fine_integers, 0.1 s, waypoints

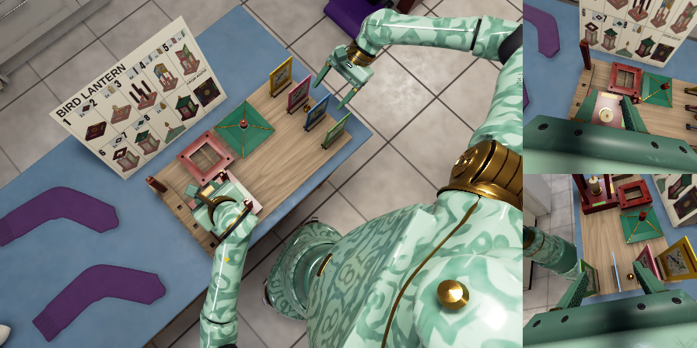R 353 -397 1057, 15 60 -79, 97 -24 0, 80. L 473 6 1086, 59 -15 -79, -24 -97 0, 42. Base. Camera 278 56 1938, 12 -19 -98, -84 -54 0
35302,-39697,105671,-20808,-16275,-7187,7958,47260,624,108604,28803,-3576,9842,4248,0,0,0

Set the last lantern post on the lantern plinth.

35322,-39683,105673,-20890,-16194,-7216,7958,58097,4776,107338,28547,-3588,10327,4248,19,-20,2
